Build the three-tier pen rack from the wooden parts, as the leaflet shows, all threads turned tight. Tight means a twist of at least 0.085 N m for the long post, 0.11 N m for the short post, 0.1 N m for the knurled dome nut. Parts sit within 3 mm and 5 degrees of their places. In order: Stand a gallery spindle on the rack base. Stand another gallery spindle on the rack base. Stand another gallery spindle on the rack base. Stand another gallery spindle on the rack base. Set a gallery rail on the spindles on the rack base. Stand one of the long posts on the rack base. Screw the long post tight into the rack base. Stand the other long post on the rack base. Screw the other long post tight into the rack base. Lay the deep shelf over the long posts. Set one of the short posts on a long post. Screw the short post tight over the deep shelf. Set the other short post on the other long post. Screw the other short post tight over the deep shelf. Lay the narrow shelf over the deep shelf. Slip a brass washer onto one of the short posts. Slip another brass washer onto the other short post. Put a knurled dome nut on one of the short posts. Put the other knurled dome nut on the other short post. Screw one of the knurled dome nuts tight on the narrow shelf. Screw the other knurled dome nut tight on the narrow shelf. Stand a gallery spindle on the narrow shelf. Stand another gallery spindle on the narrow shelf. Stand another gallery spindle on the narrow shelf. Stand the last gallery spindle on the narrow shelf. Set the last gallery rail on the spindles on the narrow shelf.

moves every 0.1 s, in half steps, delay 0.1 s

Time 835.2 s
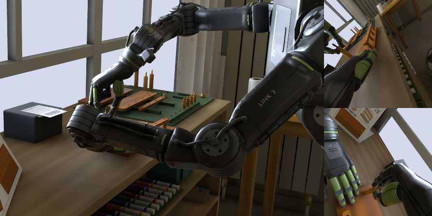C515 R469592578500600500401500483004t511537624i525557626m506555625r490543556l478542551e518537655 L477620550504598522477522405029t556396574i527358597m505346601r482356598l460379587e533580488

R501500499500538500500t508519493m500495497 Li500503504m499514514r501502503
R501500499501536501500t509522492i496487495m500493497 Lr501501502
R500500497503534500500t510524490i495485494m500493496 Li499504505m498515514
R500500497501522499500t511526488i495484493m500491495 Lr500501501
Rt512526489 Lr500503503
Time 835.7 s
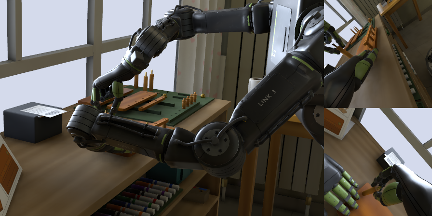C515 R469592577500600500401500513003t510538624i526556626m506555624r490543556l478542551e515539648 L477620550504597522477522405030t556396574i527357597m504346601r483355598l460379588e533580488

Li500503503
Rt513526489i494484493 Lm499516515r500501501
R500500497500502500500e497492497
R500500497500514500500
R500500497500528500500
